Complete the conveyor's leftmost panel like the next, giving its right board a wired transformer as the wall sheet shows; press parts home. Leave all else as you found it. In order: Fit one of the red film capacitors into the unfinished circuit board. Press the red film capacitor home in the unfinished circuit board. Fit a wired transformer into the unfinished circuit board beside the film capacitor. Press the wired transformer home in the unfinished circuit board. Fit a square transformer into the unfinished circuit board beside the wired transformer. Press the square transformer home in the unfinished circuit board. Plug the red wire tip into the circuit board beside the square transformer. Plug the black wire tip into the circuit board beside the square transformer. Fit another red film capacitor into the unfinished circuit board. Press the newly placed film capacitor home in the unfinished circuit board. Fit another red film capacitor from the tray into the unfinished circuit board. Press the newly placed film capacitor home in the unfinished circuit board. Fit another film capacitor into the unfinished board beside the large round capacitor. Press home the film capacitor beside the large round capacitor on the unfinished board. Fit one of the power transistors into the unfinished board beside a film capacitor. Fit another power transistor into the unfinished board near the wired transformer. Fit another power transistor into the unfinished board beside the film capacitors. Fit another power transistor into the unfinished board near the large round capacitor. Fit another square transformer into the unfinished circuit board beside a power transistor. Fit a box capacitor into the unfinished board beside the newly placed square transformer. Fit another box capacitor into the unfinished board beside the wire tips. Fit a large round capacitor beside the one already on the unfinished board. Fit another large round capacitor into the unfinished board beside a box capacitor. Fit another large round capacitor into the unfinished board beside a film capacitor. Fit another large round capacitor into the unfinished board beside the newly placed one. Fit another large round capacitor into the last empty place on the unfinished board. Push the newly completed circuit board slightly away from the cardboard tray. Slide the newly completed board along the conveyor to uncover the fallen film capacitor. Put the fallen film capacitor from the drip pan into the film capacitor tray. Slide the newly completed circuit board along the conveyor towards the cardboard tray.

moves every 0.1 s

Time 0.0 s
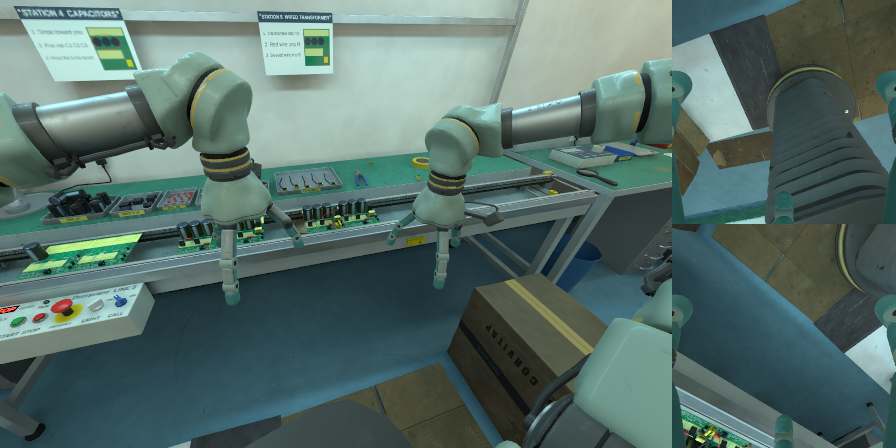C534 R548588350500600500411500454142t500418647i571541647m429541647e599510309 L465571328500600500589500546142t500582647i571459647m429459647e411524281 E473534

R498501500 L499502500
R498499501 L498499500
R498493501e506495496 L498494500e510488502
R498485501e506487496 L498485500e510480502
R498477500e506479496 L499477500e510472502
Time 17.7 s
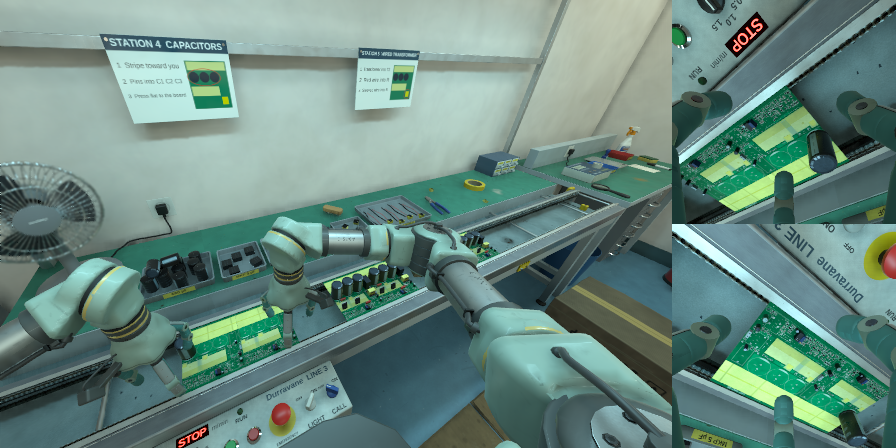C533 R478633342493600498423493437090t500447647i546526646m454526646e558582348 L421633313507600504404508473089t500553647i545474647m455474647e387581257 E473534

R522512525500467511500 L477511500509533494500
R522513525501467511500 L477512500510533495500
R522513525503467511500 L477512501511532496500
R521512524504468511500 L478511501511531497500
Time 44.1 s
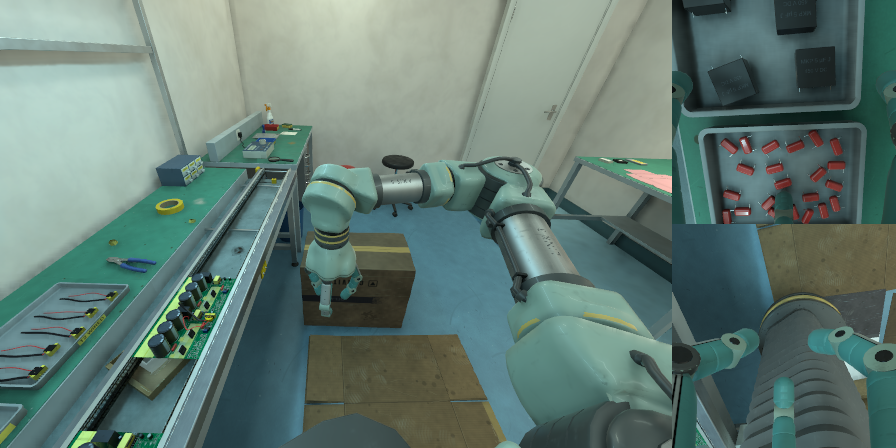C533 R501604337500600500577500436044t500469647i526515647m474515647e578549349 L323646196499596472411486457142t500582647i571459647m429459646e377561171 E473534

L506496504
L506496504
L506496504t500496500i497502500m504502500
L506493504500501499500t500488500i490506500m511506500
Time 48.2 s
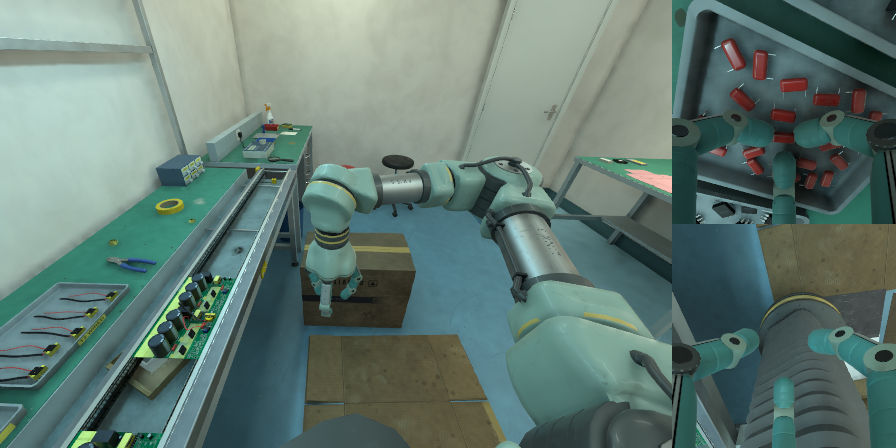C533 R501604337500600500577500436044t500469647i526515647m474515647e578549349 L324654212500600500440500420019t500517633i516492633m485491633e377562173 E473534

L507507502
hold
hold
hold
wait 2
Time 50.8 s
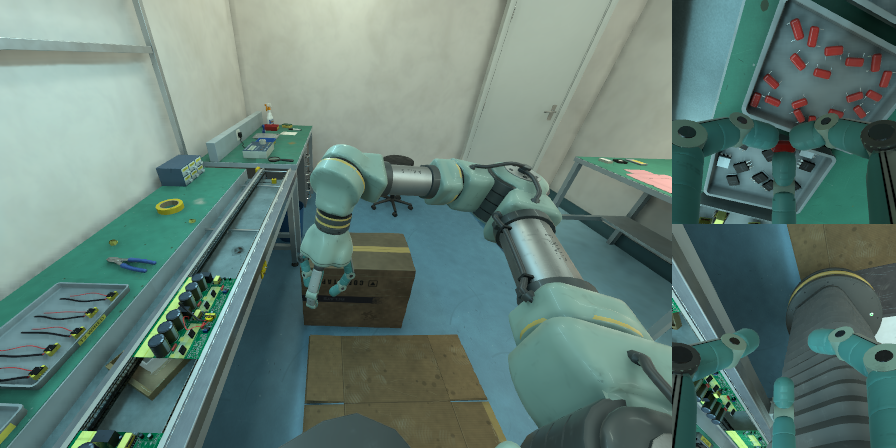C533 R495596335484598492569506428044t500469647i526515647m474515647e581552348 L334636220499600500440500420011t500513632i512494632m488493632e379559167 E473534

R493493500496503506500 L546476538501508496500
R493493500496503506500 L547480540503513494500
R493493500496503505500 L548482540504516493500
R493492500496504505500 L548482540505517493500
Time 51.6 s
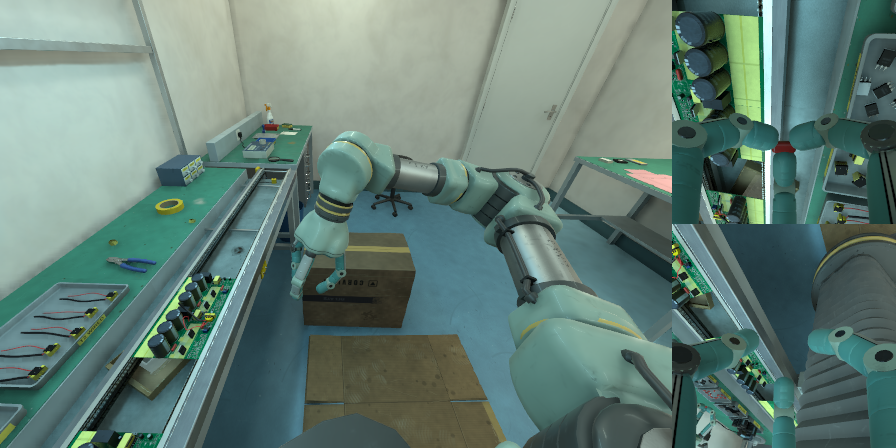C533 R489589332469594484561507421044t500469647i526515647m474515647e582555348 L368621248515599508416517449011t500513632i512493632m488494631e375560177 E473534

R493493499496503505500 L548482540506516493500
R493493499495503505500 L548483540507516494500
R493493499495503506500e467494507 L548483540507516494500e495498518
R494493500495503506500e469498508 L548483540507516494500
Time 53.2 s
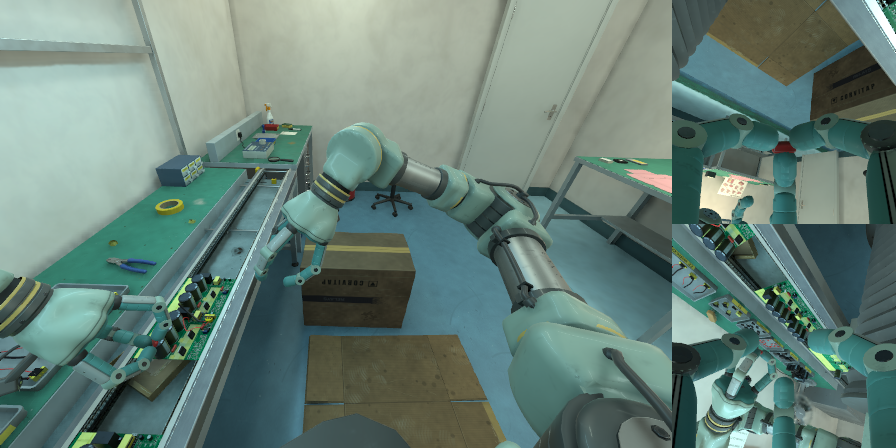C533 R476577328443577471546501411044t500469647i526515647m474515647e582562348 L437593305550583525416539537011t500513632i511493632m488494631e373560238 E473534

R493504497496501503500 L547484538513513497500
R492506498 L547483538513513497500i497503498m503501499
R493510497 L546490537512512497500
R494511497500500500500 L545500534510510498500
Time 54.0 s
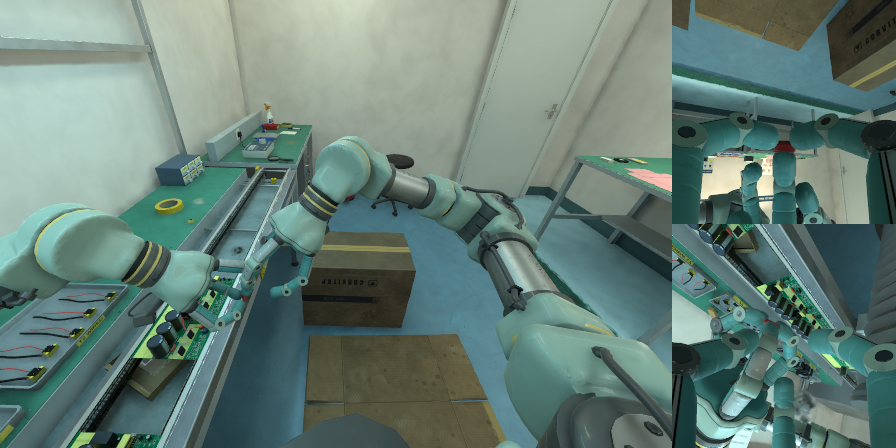C533 R471581325442575470546500411044t500469647i526515647m474515647e578566348 L463592324559575530427533560011t500513632i512494632m488493632e386565264 E473534

hold
hold
hold
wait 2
L501502500
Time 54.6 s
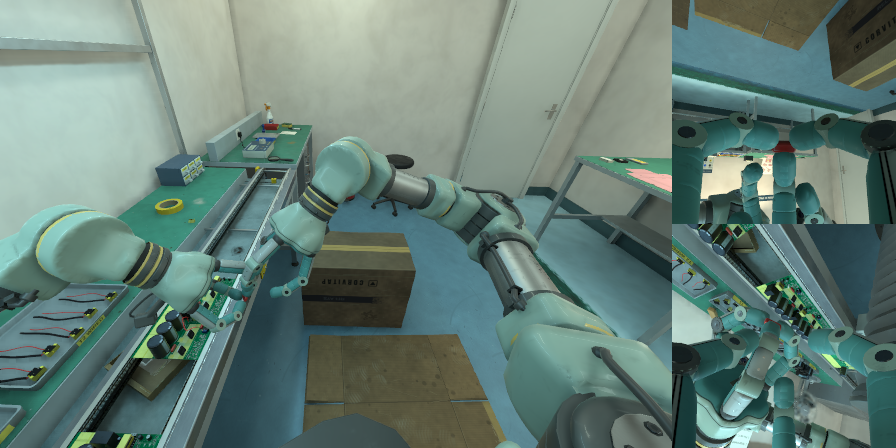C533 R471581325442575470546500411044t500469647i526515647m474515647e578566348 L463592324559575530427533560011t500513632i512494632m488493632e386565264 E473534

hold
hold
hold
B500500501
B496499508
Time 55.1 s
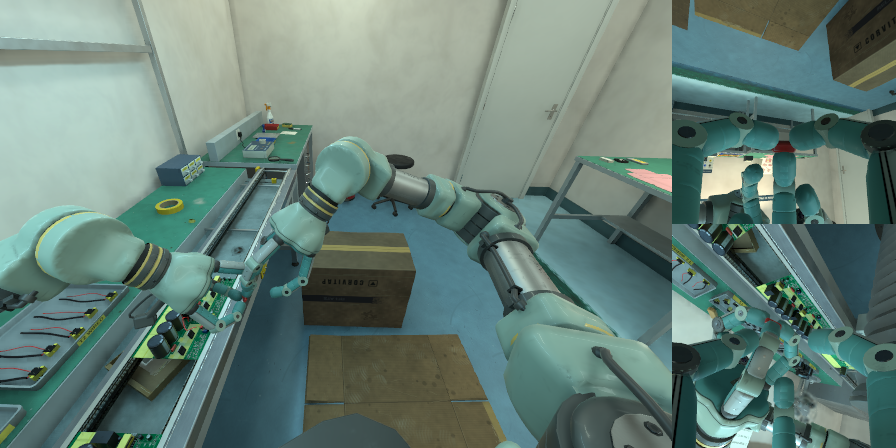C533 R471581325442575470546500411044t500469647i526515647m474515647e578566348 L463592324559575530427533560011t500513632i512494632m488493632e386565264 E473534

B490496521
B483493536
B476490550
B470487561
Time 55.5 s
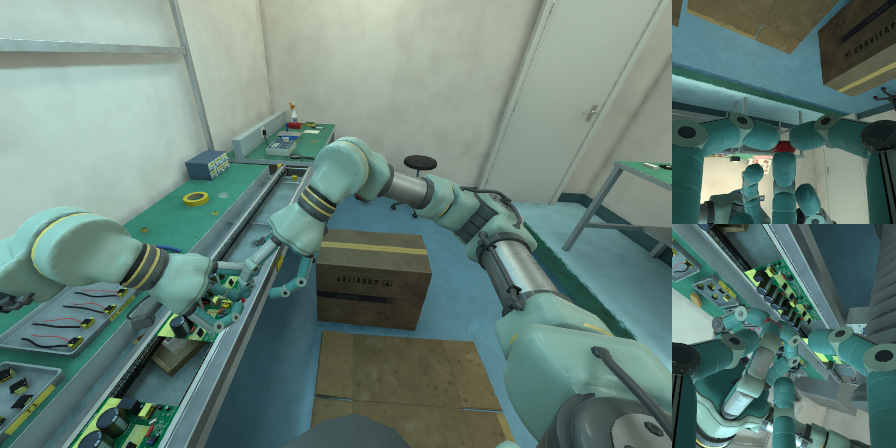C533 R470581324441575470546500411044t500469647i526515647m474515647e575566348 L461592323558575530427533560011t500513632i512494632m488493632e382566266 E473534

B465483573
B461480580
B462481579
B467486573
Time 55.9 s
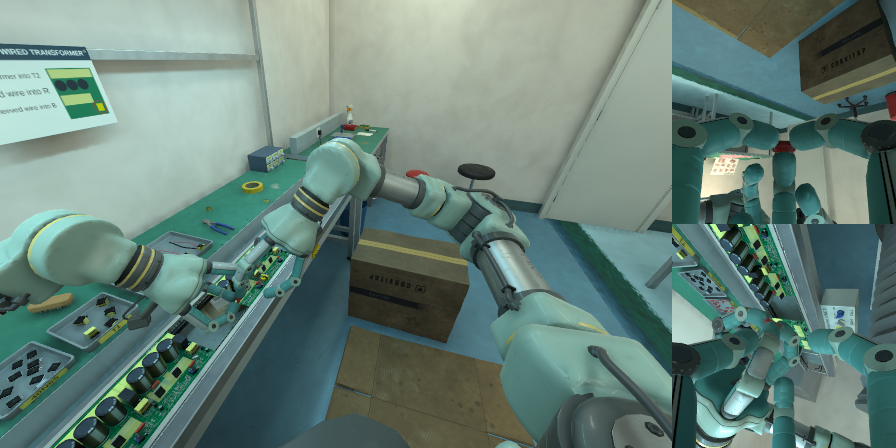C533 R467581326441575470546501411044t500469647i526515647m474515647e570567352 L458592326558575531427532560011t500513632i512494632m488493632e378567269 E473534

L497504507499500500500 B472489566
B477491557
B482493546
L501501503 B488495532
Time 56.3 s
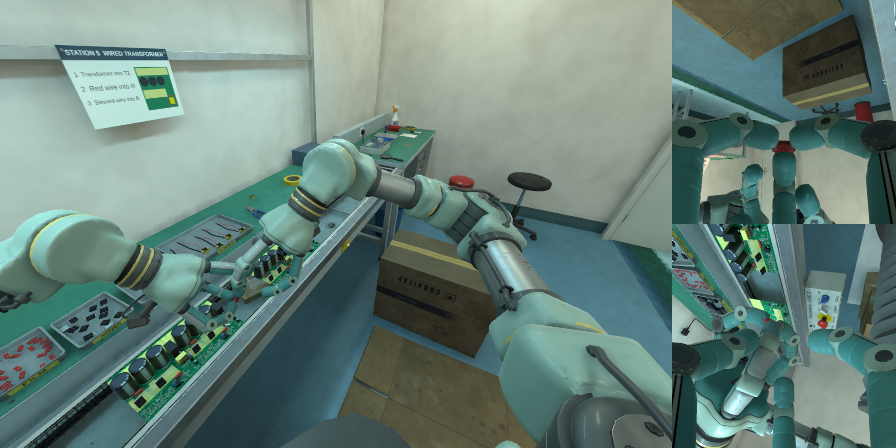C533 R466581327442575470546500411044t500469647i526515647m474515647e568567351 L457593326558575530427533559011t500513632i512494632m488493632e379567266 E473534

B494498517
B498501509
B499506513
B499512527
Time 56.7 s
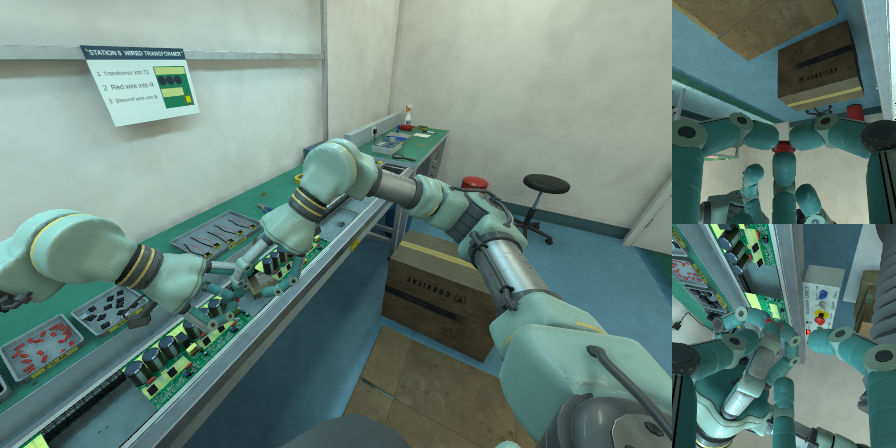C533 R466582326441575470546500411044t500469647i526515647m474515647e568567350 L457593325558576530427533559011t500513632i512494632m488493632e379567264 E473534

B498518542
B497523554
Li496502497m502502499 B496527563
B495531571
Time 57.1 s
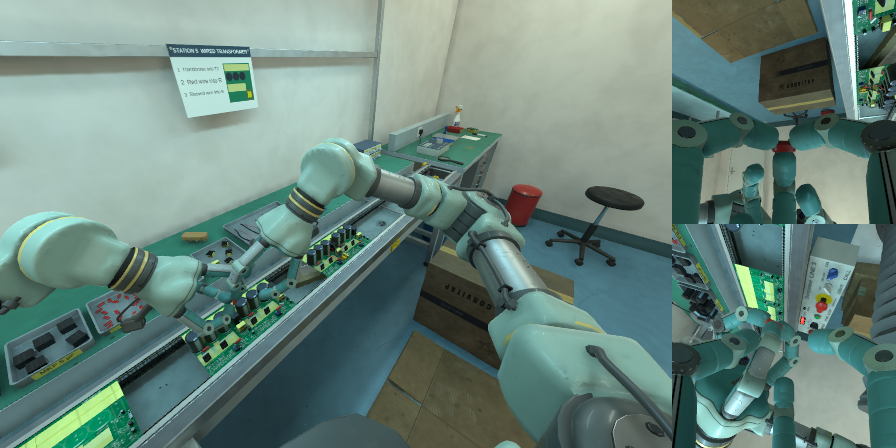C533 R465581324442575470546500411044t500469647i526515647m474515647e566566349 L457593323558575530427533559011t500513632i512494632m488493632e378567259 E473534

B495532575
B496533576
B495531574
B495529570
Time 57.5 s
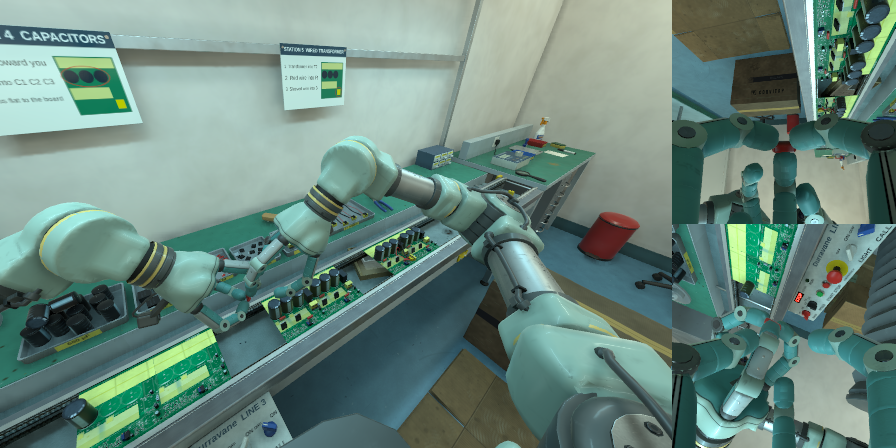C533 R474580324442576470546500411044t500469647i526515647m474515647e586565346 L465592323558575530427533560011t500513632i512493632m488494632e391564268 E473534

B495526564
B497523555
B498519543
B499513529
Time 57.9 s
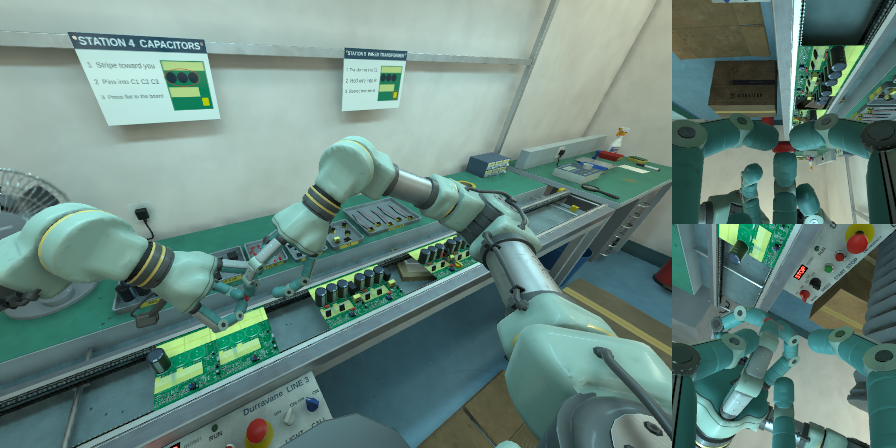C533 R473580325442576470546500411044t500469647i526515647m474515647e582565348 L464592324559575530427533560011t500513632i512493632m488494632e389564264 E473534

B500506514
hold
hold
hold
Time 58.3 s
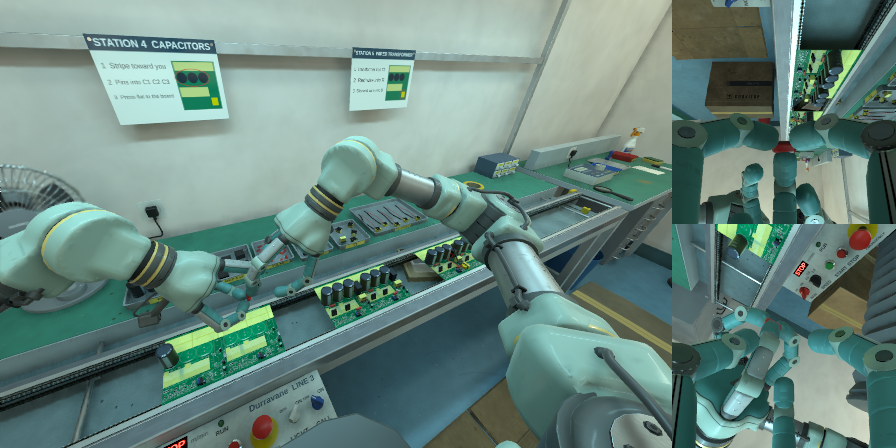C533 R473580324441575470546500411044t500469647i526515647m474515647e580565347 L465592324558576530427533560011t500513632i512493632m488494632e388564264 E473534

hold
hold
hold
hold
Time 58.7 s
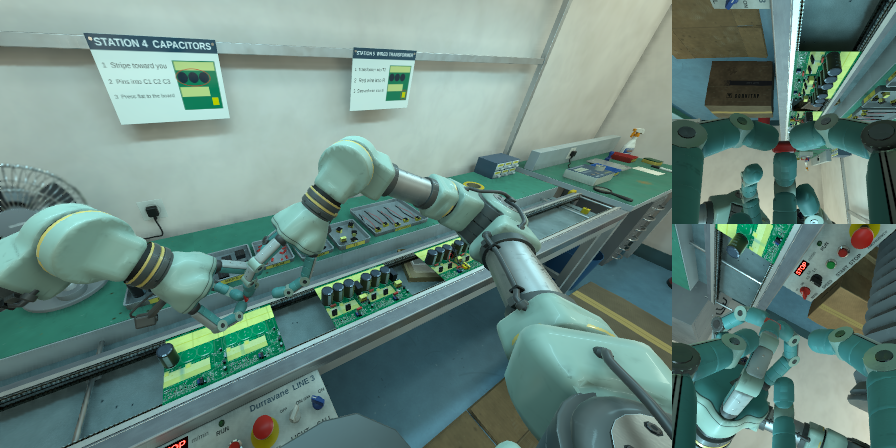C533 R473580324442576470546500411044t500469647i526515647m474515647e581565348 L464592324559575530427533560011t500513632i512493632m488494632e389564264 E473534

hold
hold
hold
hold
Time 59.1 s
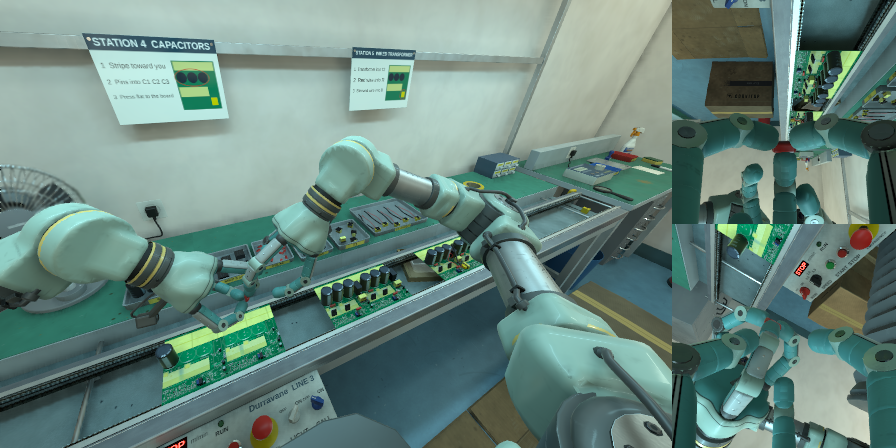C533 R473580324442575470546500411044t500469647i526515647m474515647e580565347 L464592324558575530427533560011t500513632i512493632m488494632e388564264 E473534

R497511497498501505500 L502500499
R492520496495502509500
R491523496495502509500
R491517497
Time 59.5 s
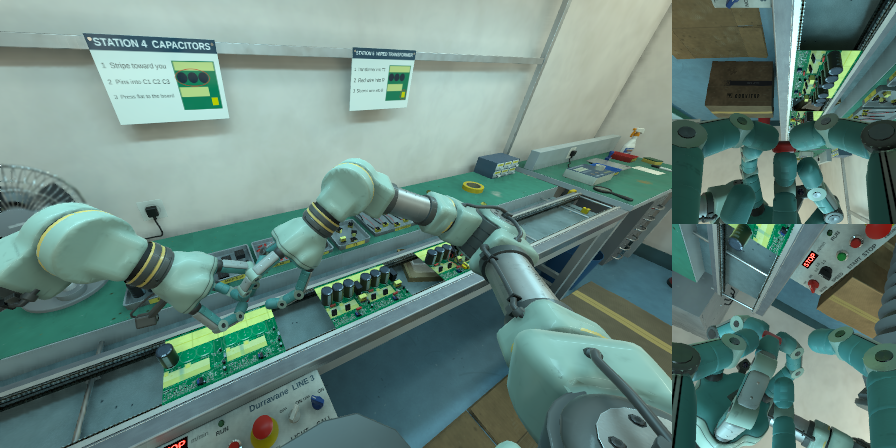C533 R470586323435569468544500410044t500469647i526515647m474515647e582573346 L464591323558575530427533560011t500513632i512493632m488494632e388564264 E473534

R493512497
R494509497
R497506499
hold
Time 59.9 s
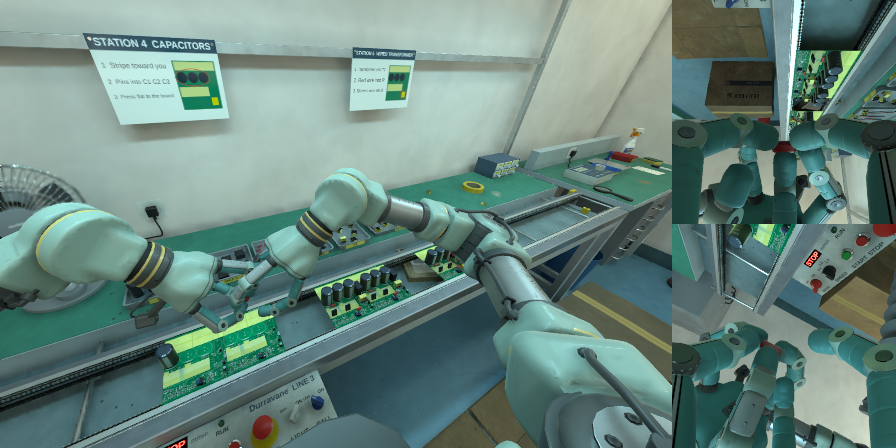C533 R467589321435569468544500410044t500469647i526515647m474515647e580575347 L464591323558575530427533560011t500513632i512493632m488494632e388564264 E473534

R502502501 L503501500
hold
hold
Rt500505500i496498500m504498500
R502502502t500506500
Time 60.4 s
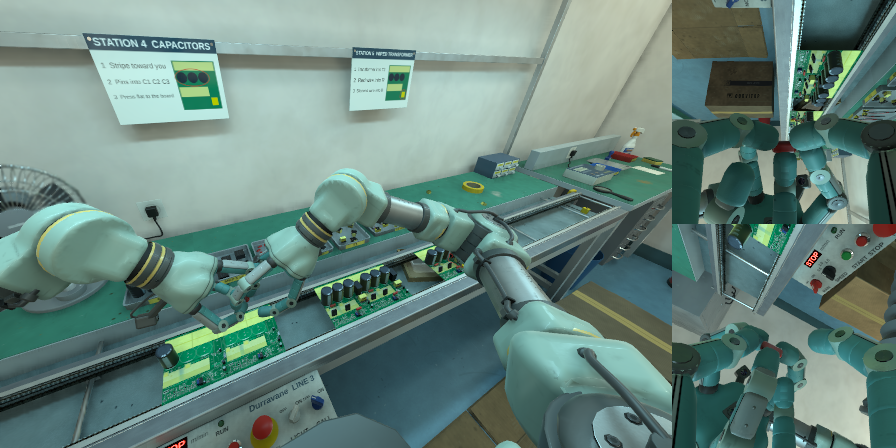C533 R467589321435569468544500410043t500470647i526515647m474515647e579575347 L465591323558575530427533560011t500513632i512493632m488494632e388564264 E473534

Ri496497500m504497500 Lt500497498i497502498m503501499
Rt500506500i496497500m504497500
Rt500507499i496497500m504497500
Rt500507499i495498500m505498500
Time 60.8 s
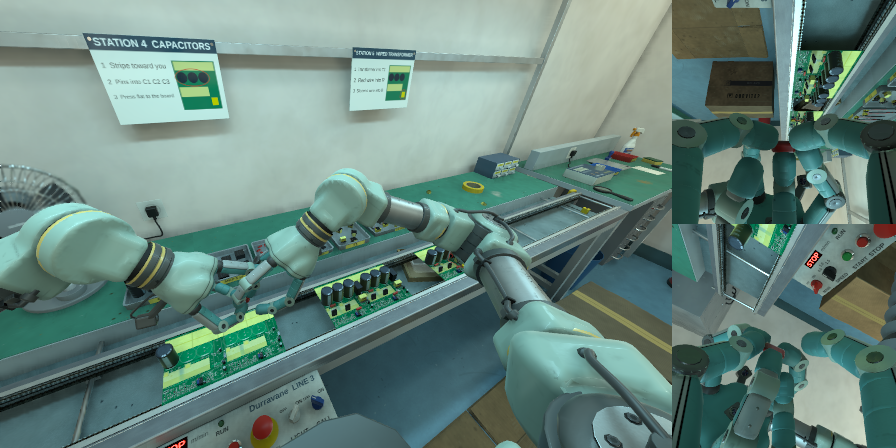C533 R467589322434569469544501410032t500475648i521511647m479511647e579575346 L465592323558575530427533559011t500513632i512493632m488493632e388564264 E473534

Rt500501499i495498500m505498500
Ri495498500m505498500
Ri495497500m505497500
Ri495497500m505497500
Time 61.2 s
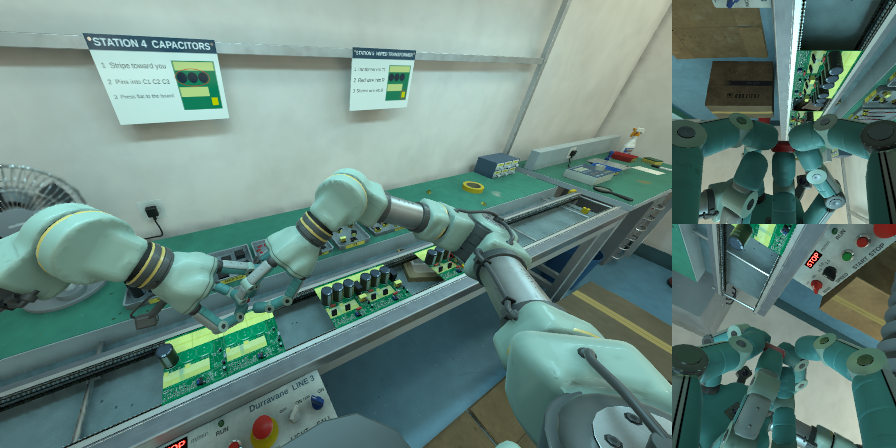C533 R467589322434569469544501410025t500474647i515509647m485509647e579575347 L465592323558575530427533559011t500513632i512493632m488493632e388564264 E473534

Ri495497500m505497500 L502501501
Ri495497500m505497500
Ri495497500m505497500
Ri495497500m505497500
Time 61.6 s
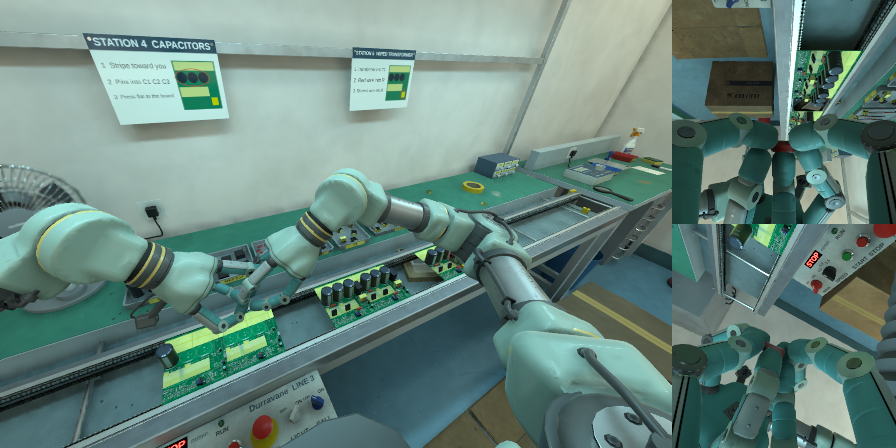C533 R467589322434569469544500410017t500474647i510506647m489506647e579575346 L464592323558575530427533559011t500513632i512493632m488493632e388564264 E473534

Ri495497499m506496499
Ri495497500m507496499 Li495501498m504503498
Rt500506498i495497497m506497496
Rt500510497i491494494m510495493
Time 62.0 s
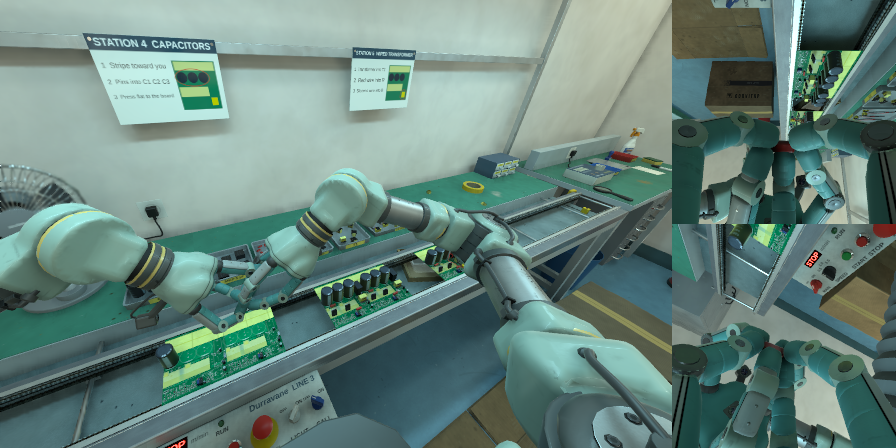C533 R467589322434569468544500410013t500474647i507504648m492504648e579575346 L464592323558575530427533560010t500513632i512495633m489493632e388564264 E473534

R502502502t500513495i488492490m513493490
Rt500509497i492495495m508496495 Lt500498499i496500498
Ri493495495
hold
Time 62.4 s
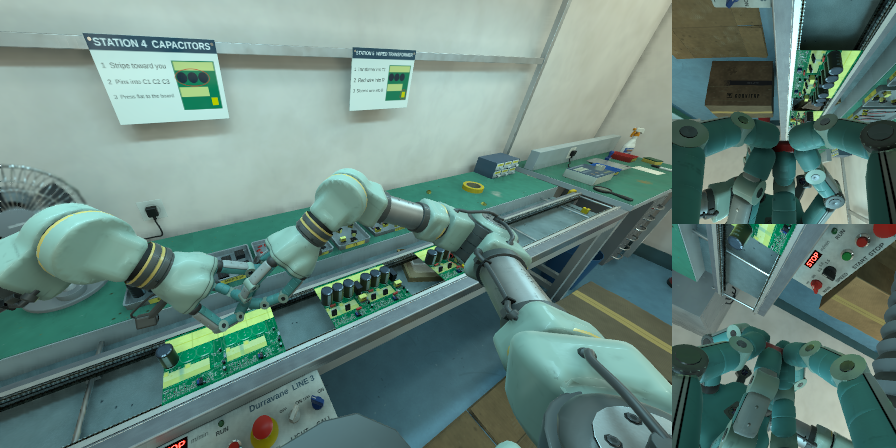C533 R467589322434569468544500410011t500475647i506504646m493504646e579575346 L465592323558575530427533559010t500513632i512494633m488493632e388564264 E473534

Ri493494495
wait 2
Lt500499499i498500498m502501499
Lt500499500i500501500m501500500
Lt500502500i501499500m499499500
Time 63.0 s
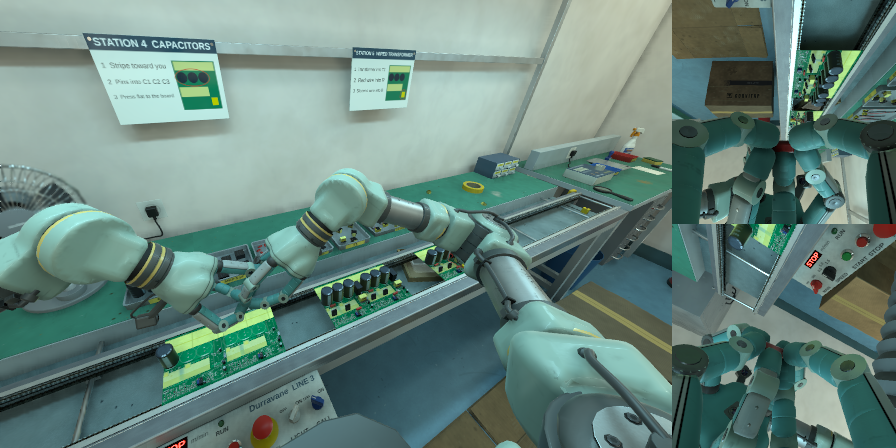C533 R467589322434569468544500410011t500475647i506504646m493504646e579575346 L465592323558575530427533559011t500513632i512494633m488493632e388564264 E473534

Lt500503500i503498500m497499500
Lt500505500i504497500m496498500
Ri494493495m506495496 Lt500507501i506495500m495497500
Lt500508501i505495500
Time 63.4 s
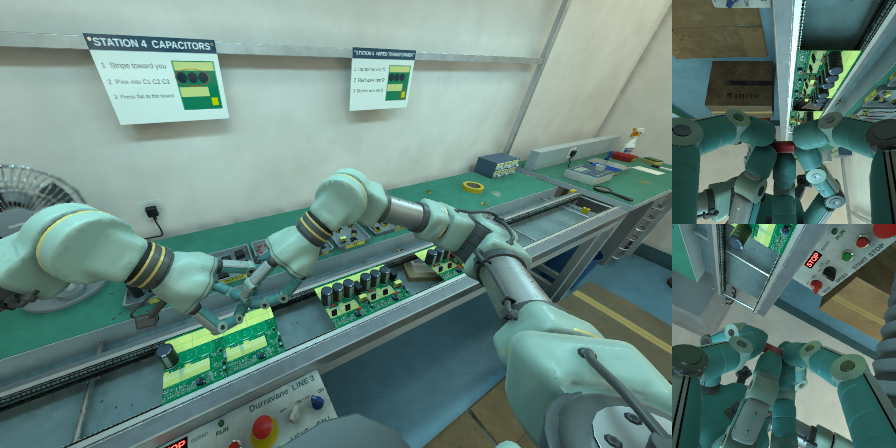C533 R467589322434569469544500410011t500475647i506504646m494504646e580575346 L465591323558575530427533559019t500517632i516493633m484491632e388564264 E473534

Lt500507501i503497500
Lt500505500i501499500
R502501501t500509496m505496497 Lt500501500
L501500500t500498500i499500500
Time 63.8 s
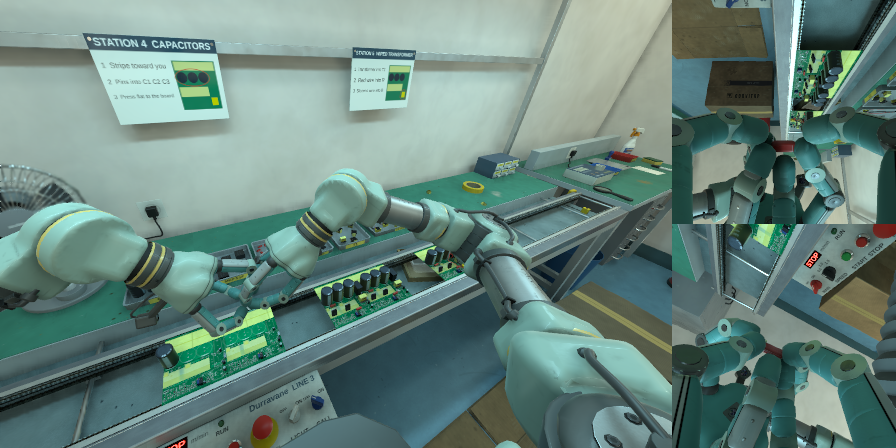C533 R467589322435569468544500410010t500475647i506504646m494503646e579575347 L464591323558575530427533560028t500524633i519490633m482490633e388564264 E473534

L499498499
L496494497t500507500i507495500m492495500
L494491496t500511501i510494501m490494501
L493488495
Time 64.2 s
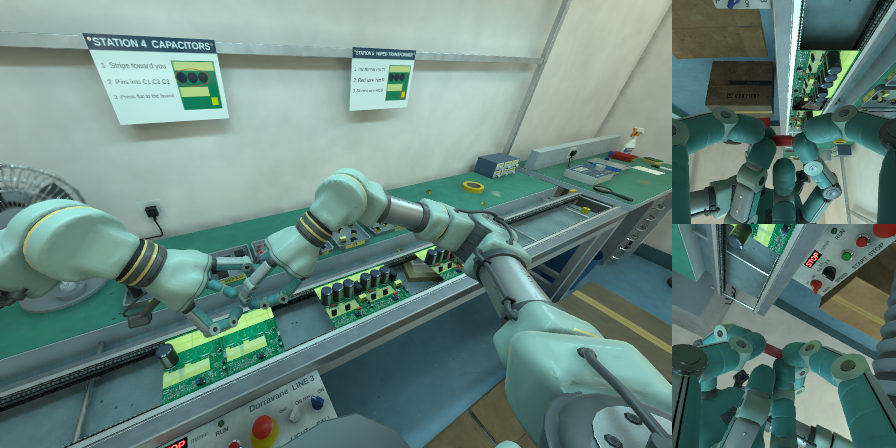C533 R467589322435569468544500410010t500475646i506504646m494504646e579575346 L463589322558575530427533559038t500528633i523487633m477486633e387563262 E473534

Rt500509497i494492496m504497498 L492486495
L492487495
L494491496
L497495498
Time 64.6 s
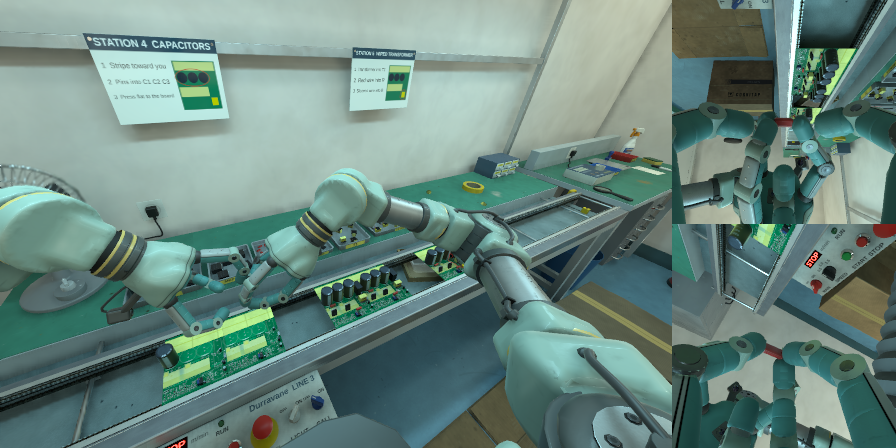C533 R467589322435569468544500410011t500475647i506504646m493504646e579575347 L459584320558575530427533559049t500533634i528484634m472484633e385560260 E473534

L499498500
hold
hold
hold
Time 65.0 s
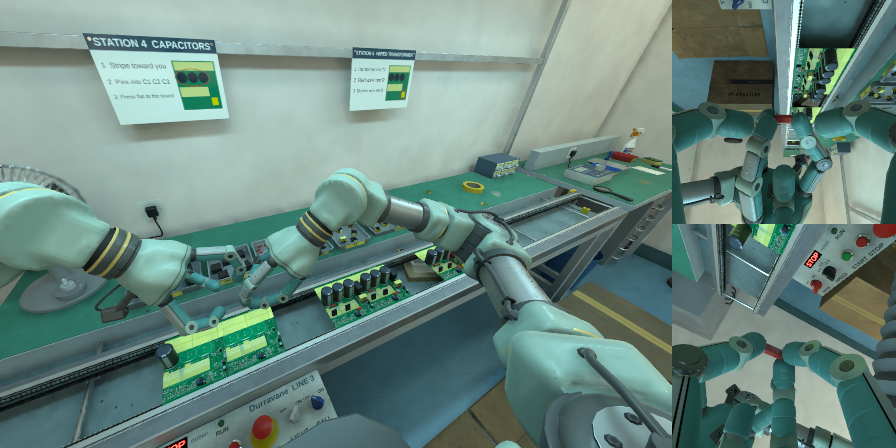C533 R467589322435569468544500410011t500475647i506504646m493504646e579575347 L458584320558575530427533560049t500533634i528484634m472484633e385559259 E473534

R502505503503497500500 L502503500508509505500t500494499i496502499m504502499
R501508504506494499500 L502504500516517509500
R501511505507492498500t500510496i494492495m504496498 L501505500521523512500
R500511505507492498500 L501506500521525512500t500499500i497502500m503502500
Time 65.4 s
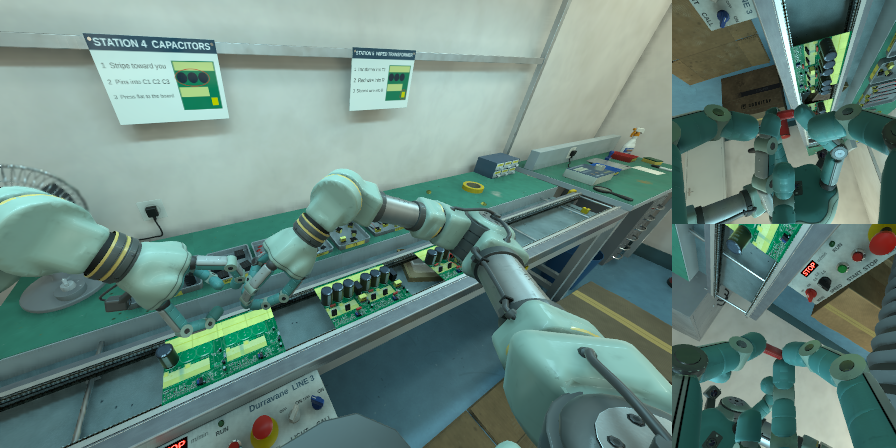C533 R467591323438572469550506414011t500475646i506504646m493504647e578574347 L458585320557576533439512578040t500528633i525485633m475485633e384559259 E473534

R500512505508492498500 L501506500521525513500t500497499i498501499m502501499
R500511506508492498500 L502506500521525513500t500498500i498501500m502501500
R501511505508491498500 L502506500521524513500
R501511505507491498500 L501506500520524513500
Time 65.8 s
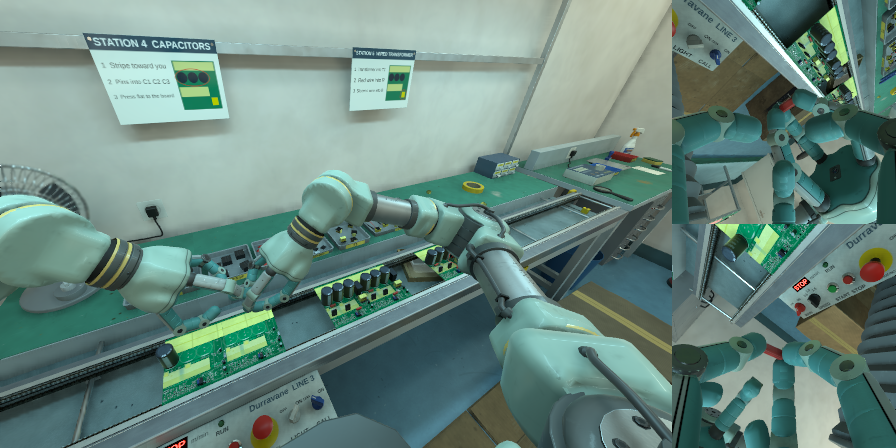C533 R466595324443577470559513421011t500476646i506504646m492504647e576572348 L458587320555576536467480592036t500526633i523487633m477487632e384559258 E473534

R501511505507491498500 L501506500520524513500
R501512505507491498500 L501506500520525514500
R501511505507491498500 L502506500520525514500
R500511505507491498500 L502506500520525515500
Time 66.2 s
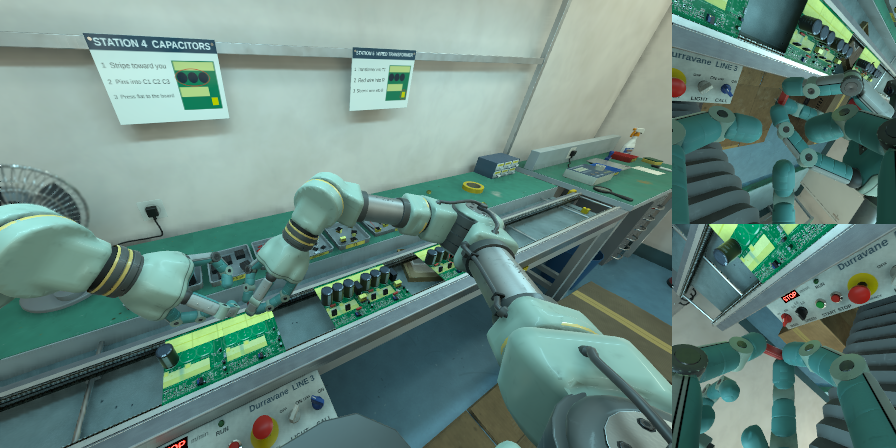C533 R466599326449581471569518429011t500476646i506504646m492504647e573571349 L457588320553576538503454589036t500526633i523487633m478487633e383559257 E473534

R500511505506491498500 L502506500519525515500
R500512505506491498500 L501506500519525515500
R500511505506491498500 L501506500519524515500
R500511505507491497500 L501506500519524515500
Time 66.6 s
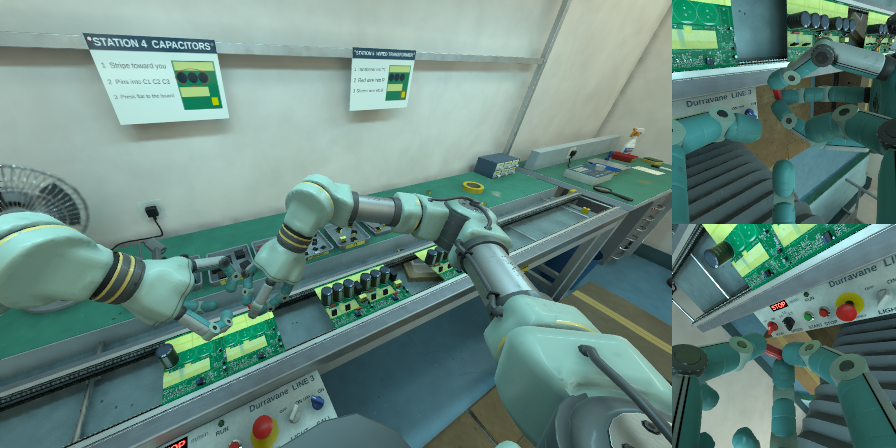C533 R466603328455585472577521440011t500476646i506504646m492504647e570569349 L457590320551576541539438568036t500526633i523487633m478487633e383558256 E473534

R500511505506490497500 L502506500519525515500
R501511505506490497500 L502505499518525515500
R500511505506490498500 L502506499518525516500
R500511504506490498500 L502506500518524516500
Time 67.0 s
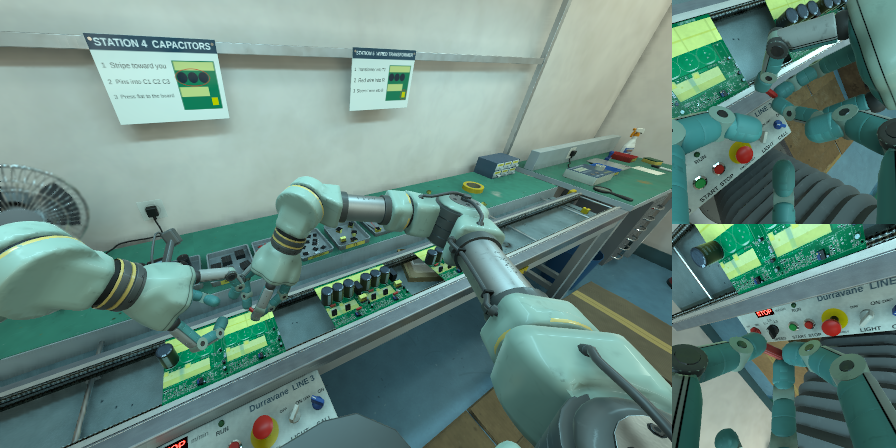C533 R465607329461588474585523452011t500476646i506504646m492504647e566567350 L457592319549576543568436535036t500526633i523487633m478487633e382557255 E473534

R500512505505490498500 L502506500518524516500
R501511505505491497500 L501506500518525516500
R500511505505490497500 L501506500518525517500
R500511505505490498500 L501506500518525517500e483501466
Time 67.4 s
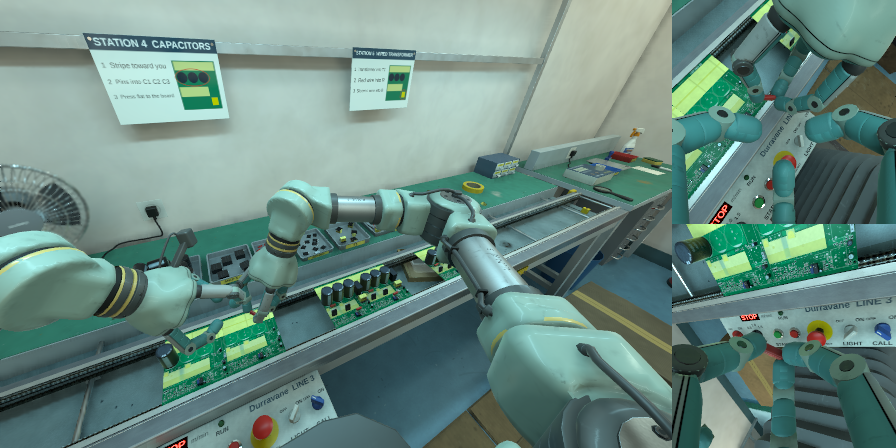C533 R465611331468591475591523465011t500476646i506504646m492504647e563565350 L456594319547576546586449497036t500526633i523487633m478487633e382556254 E473534

R500511504505490498500 L502506499517524517500e483499466
R501510504504491498500 L502506500516523516500
R501508503503493498500 L503505500511516512500
R501504502
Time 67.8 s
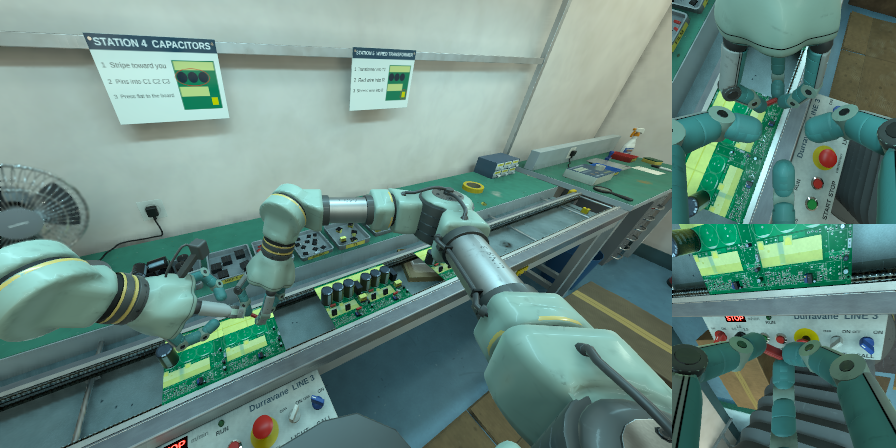C533 R465614332472593477594522475011t500476646i506504646m492504647e559564351 L456595319545575548589467468036t500526633i523487633m478487633e382553253 E473534

hold
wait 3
L503501500
L504501499
hold
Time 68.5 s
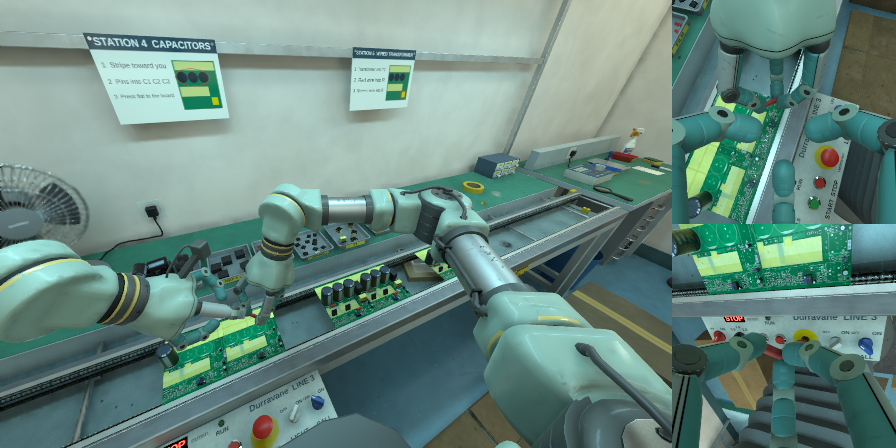C533 R465614332473593477595522476011t500476646i506504646m492504647e559564351 L456595319545575548589469466036t500526633i523487633m478487633e382553254 E473534

hold
L503502500
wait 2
R501505502501496499500 L502504500506509506500
R501509504503493498500 L502505500512518513500
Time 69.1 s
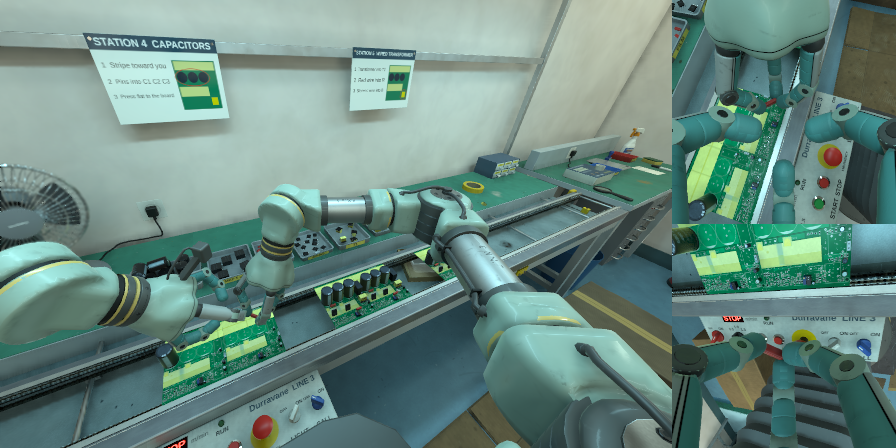C533 R465615332474594477595521478011t500476646i506504646m492504647e559564351 L456595319545575549588474460036t500526633i523487633m478487633e382553253 E473534

R500511504504490497500 L502506500516524518500
R500511504504490497500 L502506500516525519500
R500511504504489497500 L502506499516524519500
R500511505504489497500 L502507499516524519500
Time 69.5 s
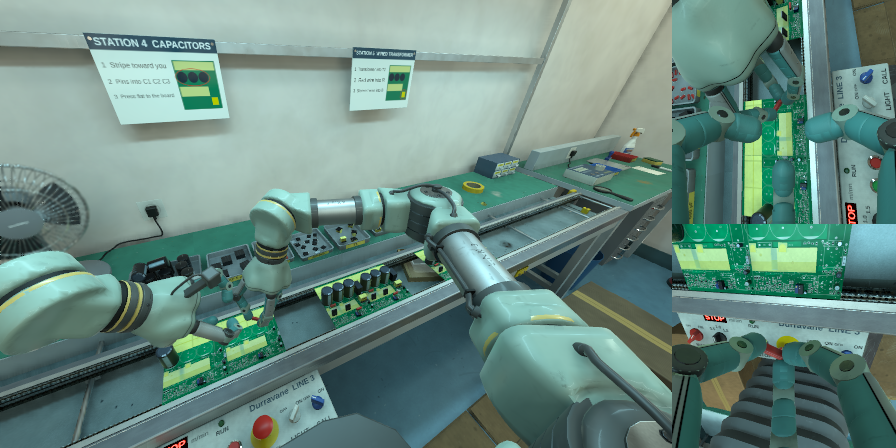C533 R464618334481596479598518493011t500476646i506504646m492504647e555563351 L456597319542575551573505432036t500526633i523487633m478487633e382551253 E473534

R500511505504489497500 L502507499516524519500
R500511505503490497500 L502507500515525519500
R500512504503490497500 L502506500515525519500
R500511504503489497500 L502506500515524520500
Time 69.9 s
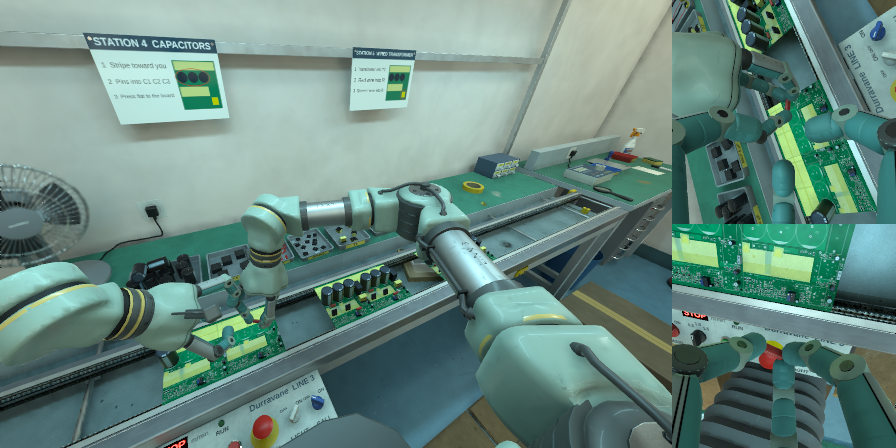C533 R464622335487597481599514507011t500476646i506504646m492504647e550561350 L456599319540574553544535417036t500526633i523487633m478487633e382549253 E473534

R500511504503489497500 L502507499515524520500
R500511504503489497500 L502506499514524521500e485493468
R501512504502489497500 L502507499514524521500
R500511505502489497500 L502507500514524521500
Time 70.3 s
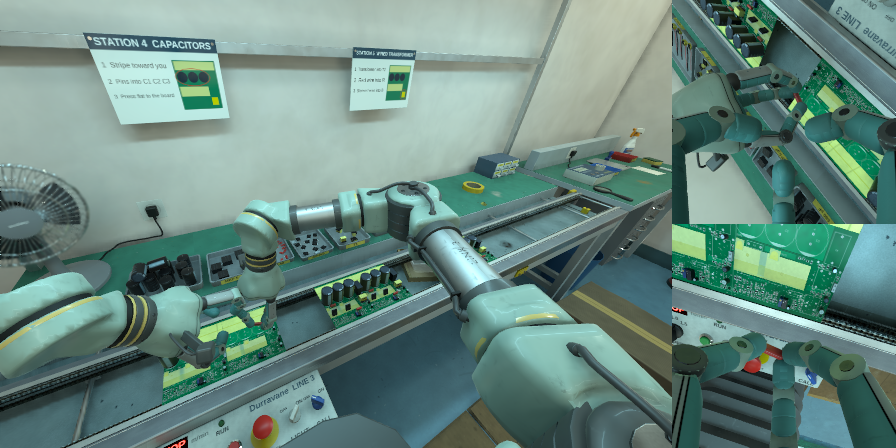C533 R464626337494598483597510521011t500476646i506504646m492504647e545561350 L455600319537574556506558419036t500526633i523487633m478487633e383545253 E473534

R500511505502489496500 L502507500514524521500
R500511504502489496500 L501507499514524521500
R500512503502489496500 L502507499513524521500
R501513503502490497500 L502507499513524521500
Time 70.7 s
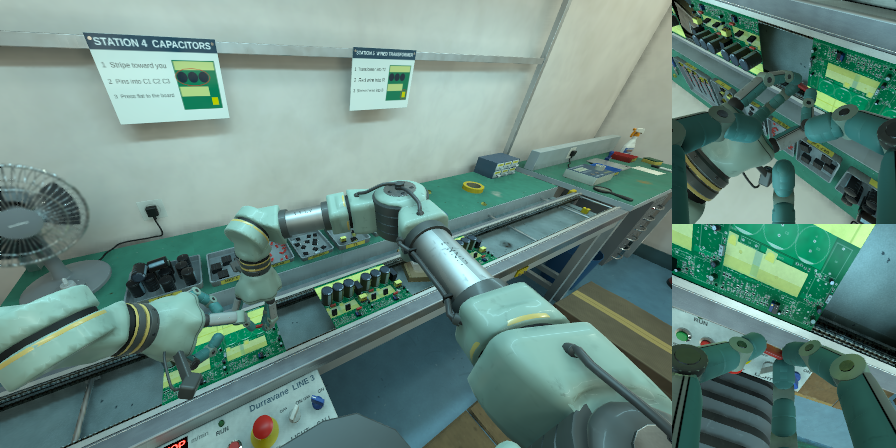C533 R463630338501599485594504535011t500476646i506504646m492504647e540560349 L455602319535573558466568435036t500526633i523487633m478487633e384542254 E473534

R501515503502492497500 L502506500513524522500
R502517503501494498500 L501507499513524522500
R501518502 L501507499513523523500
R502519501500498500500 L502509500511521521500
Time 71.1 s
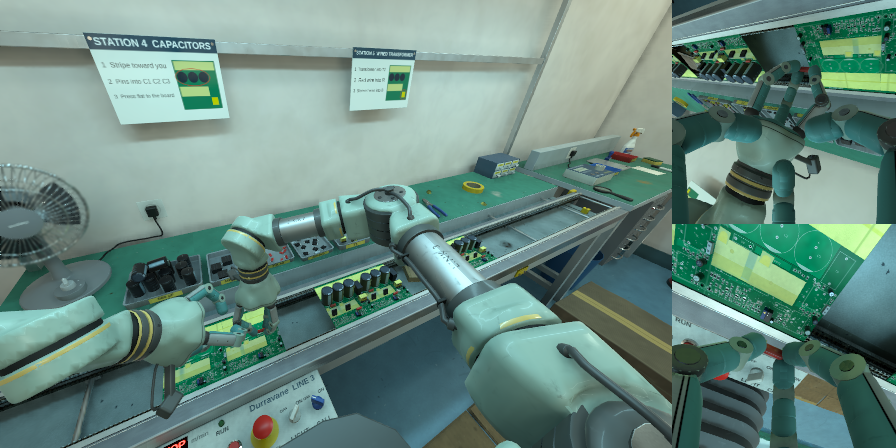C533 R463636339505599486591501541011t500476646i506504646m492504647e537562348 L455604318533573560431562462036t500526633i523487633m478487633e385538255 E473534

R502519501 L505515502506509515500
R502519501 L508524504499495508500
R502519500 L511533505494481500500
R502518500 L513538507492472496500
